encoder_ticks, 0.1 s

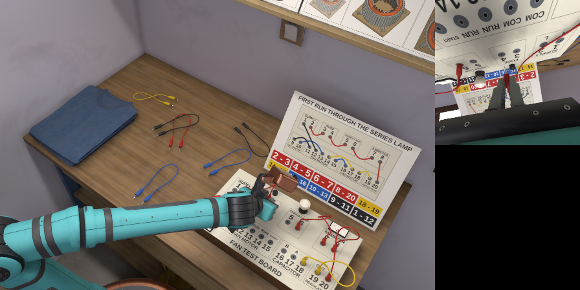R joints 68 -20 124 40 42 -58, 340 -442 130, 62 -39 -68, 53 85 0, 10. Camera -350 -359 1153, 66 6 -75, 9 -100 -1
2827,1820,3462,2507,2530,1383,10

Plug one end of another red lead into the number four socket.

2822,1838,3485,2547,2493,1336,0
